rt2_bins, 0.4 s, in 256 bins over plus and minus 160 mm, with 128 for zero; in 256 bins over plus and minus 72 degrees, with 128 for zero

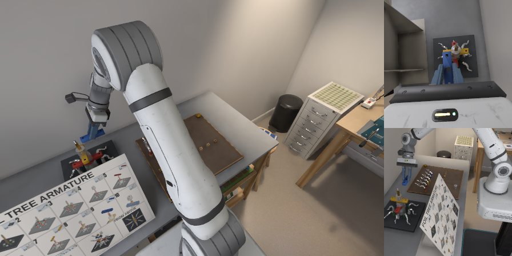R 614 152 241, -2 50 -87, 100 -1 -2, 22. Base. Camera -10 105 781, 57 -39 -72, -57 -82 0

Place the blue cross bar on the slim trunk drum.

0 133 154 128 128 127 127 218 128 128 128
